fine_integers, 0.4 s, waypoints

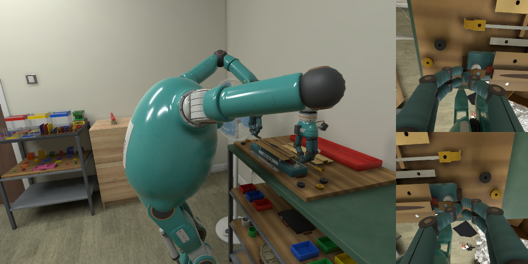R 416 -263 938, 0 1 -100, -1 -100 -1, 0, tips 0 -7 146, 12 6 147, -12 6 145. L 421 103 939, 0 0 -100, -1 -100 0, 0, tips 0 8 145, 12 -6 146, -12 -6 146. Base. Camera -149 -908 1280, 24 93 -28, 96 -26 -4
41601,-26277,93770,-31358,169,12,0,0,-737,14574,1152,632,14693,-1151,616,14548,42094,10311,93918,-31407,198,-32,0,0,769,14517,1152,-637,14596,-1151,-612,14558,0,0,0

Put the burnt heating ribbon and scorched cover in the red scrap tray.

55986,-26593,93911,-31365,227,-1993,0,0,170,14178,1151,-121,14390,-1152,316,14448,56428,10093,94010,-31375,165,-1917,0,0,-55,14163,1151,-127,14371,-1151,-292,14438,7,2,0
